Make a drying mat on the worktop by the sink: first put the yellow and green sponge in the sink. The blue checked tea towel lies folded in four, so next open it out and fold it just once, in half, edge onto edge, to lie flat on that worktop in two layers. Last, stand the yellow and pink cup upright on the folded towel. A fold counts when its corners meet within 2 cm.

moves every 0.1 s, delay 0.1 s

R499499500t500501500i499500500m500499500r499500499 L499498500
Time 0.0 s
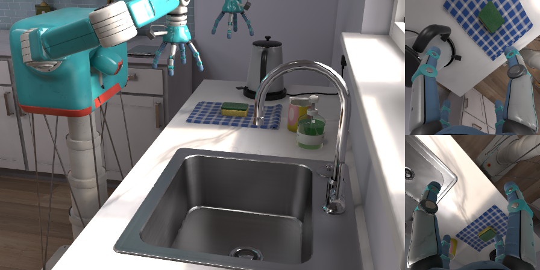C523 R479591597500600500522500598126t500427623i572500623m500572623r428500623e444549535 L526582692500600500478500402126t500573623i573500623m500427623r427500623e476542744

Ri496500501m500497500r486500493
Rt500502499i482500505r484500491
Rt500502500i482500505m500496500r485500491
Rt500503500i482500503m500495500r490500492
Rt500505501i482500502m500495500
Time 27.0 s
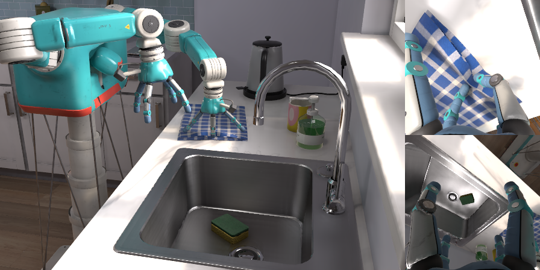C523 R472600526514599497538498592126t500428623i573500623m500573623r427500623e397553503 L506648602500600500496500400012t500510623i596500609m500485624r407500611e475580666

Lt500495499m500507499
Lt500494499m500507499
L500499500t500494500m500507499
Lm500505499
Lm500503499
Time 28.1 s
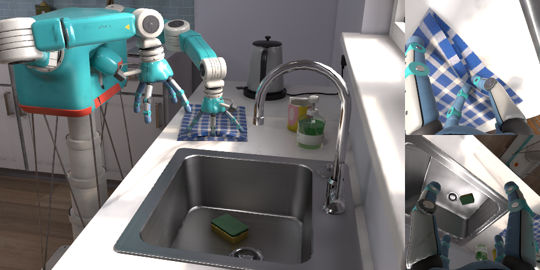C523 R472600526514599497538498592126t500428623i573500623m500573623r427500623e397553503 L506648601500600500496500400002t500506625i590500613m500490624r414500617e475580666

Li494500504r499500499
Li494500504
hold
Li496500502
L500496502499500500500
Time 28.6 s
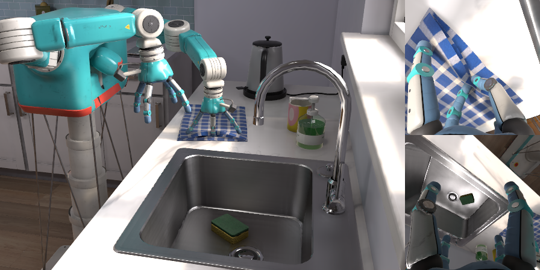C523 R472600526514599497538498592126t500428623i573500623m500573623r427500623e397553503 L506648601500600500496500400002t500506625i583500618m500490624r417500619e475580666

L499486506497500501500i497500501
L499476510493500501500i497500501
L499471512490500501500
L499470514487501501500
L500470515484501501500
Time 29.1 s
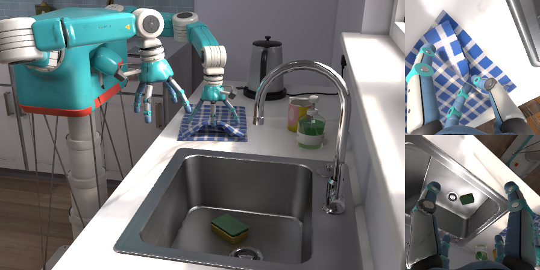C523 R472600526514599497538498592126t500428623i573500623m500573623r427500623e397553503 L506637606499599486495486401002t500506625i579500620m500491624r417500619e485573682

L500474514485500501500
L499485508
L498495502
L498499499500500500500
hold
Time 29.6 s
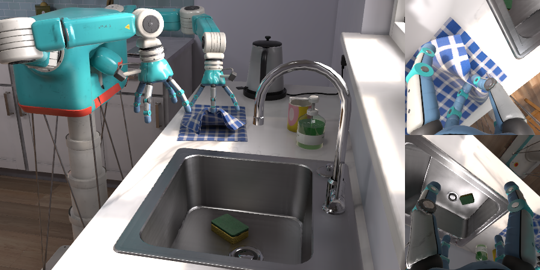C523 R472601525514599497538498592126t500428623i573500623m500573623r427500623e397553503 L506630609498596473495473404002t500506625i579500620m500491624r417500619e488571694

hold
hold
hold
hold
hold
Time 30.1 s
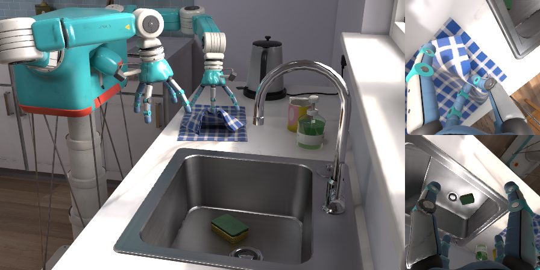C523 R472600526514599497538498592126t500428623i573500623m500573623r427500623e397553503 L506630609499596473496473404002t500506625i579500620m500491624r417500619e488571694

hold
hold
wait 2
L500481511492500501500
L500464521484500501500
L501457528480500501500
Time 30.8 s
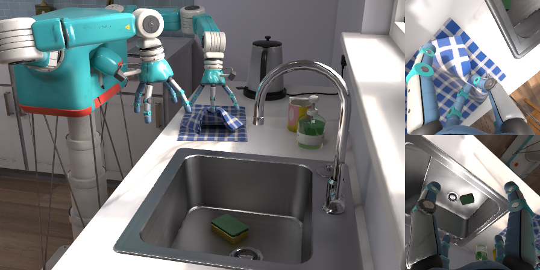C523 R472601525514599497538498592126t500428623i573500623m500573623r427500623e397553503 L506625612498594465496465406002t500506625i579500620m500491624r417500619e490569704

L500459528480500501500
L500460527481500501500
L500462529483500501500
L500465533484500501500
L500468536485500501500
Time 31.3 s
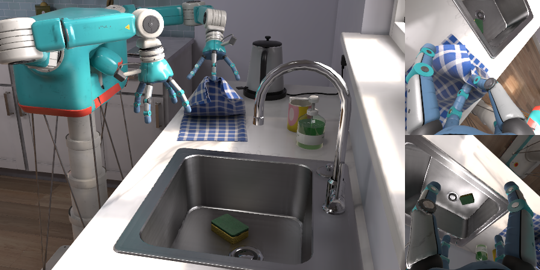C523 R472600526514599497538498592126t500428623i573500623m500573623r427500623e397553503 L507604627497577436497436424002t500507625i579500620m500491624r417500619e488569733

L501469538486500501500
L501471539487501501500
L501475540488501500500
L501478542491500500500
L501482545493500501500
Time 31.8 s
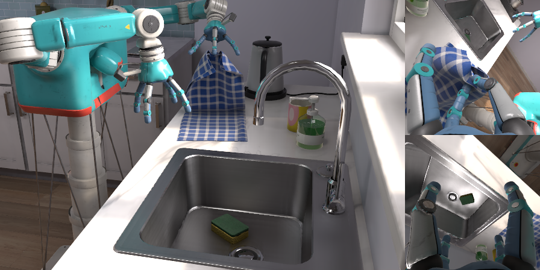C523 R472600526514599497538498592126t500428623i573500623m500573623r427500623e397553503 L508589647496559419497419442002t500507625i579500620m500491624r417500619e477572756

L500486545494500501500
L498489546495500500500
L495493547496500500500
L490500545
L485507543499501500500
